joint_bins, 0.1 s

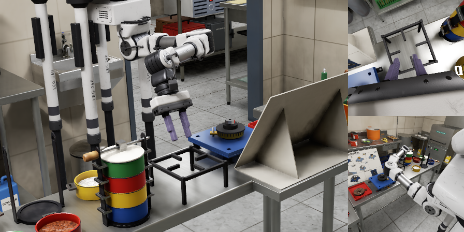R joints -2 99 89 77 107 77 -60, 828 -398 144, 48 -16 -86, -30 -95 1, 36. Torso joints 678. Camera 1888 -1534 760, -65 68 -34, 74 67 -5

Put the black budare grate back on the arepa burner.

132 127 131 125 132 130 119 83 128
